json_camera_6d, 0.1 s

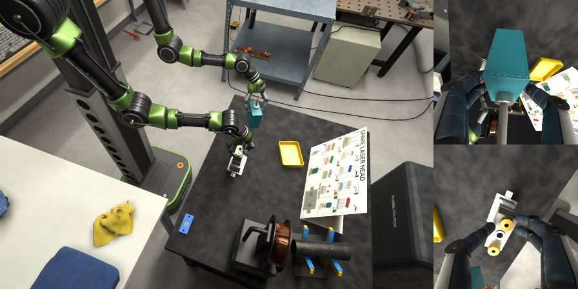R 103 36 1053, -7 56 82, -99 9 -14, 34, tips 0 -26 145, 12 25 146, -12 25 147. L 195 -181 1161, 2 89 45, 99 -7 9, 43, tips 0 29 145, 12 -31 147, -12 -31 147. Base. Camera 1054, 4 -56 -83
{"right": {"position": [0.103, 0.036, 1.053], "rotation": [0.153, 0.822, -0.548, -0.986, 0.089, -0.142], "gripper": 0.034, "thumb": [0.000, -0.026, 0.145], "index": [0.012, 0.025, 0.146], "middle": [-0.012, 0.025, 0.147]}, "left": {"position": [0.195, -0.181, 1.161], "rotation": [-0.110, -0.444, 0.889, 0.994, -0.065, 0.090], "gripper": 0.043, "thumb": [0.000, 0.029, 0.145], "index": [0.012, -0.031, 0.147], "middle": [-0.012, -0.031, 0.147]}, "base": [0.000, 0.000, 0.000]}

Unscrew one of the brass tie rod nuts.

{"right": {"position": [0.104, 0.036, 1.053], "rotation": [0.153, 0.822, -0.548, -0.986, 0.089, -0.141], "gripper": 0.034, "thumb": [0.000, -0.025, 0.146], "index": [0.012, 0.025, 0.146], "middle": [-0.012, 0.025, 0.147]}, "left": {"position": [0.193, -0.143, 1.216], "rotation": [-0.163, -0.432, 0.887, 0.985, -0.115, 0.125], "gripper": 0.028, "thumb": [0.000, 0.006, 0.137], "index": [0.012, -0.010, 0.141], "middle": [-0.012, -0.010, 0.141]}, "base": [0.000, 0.000, 0.000]}
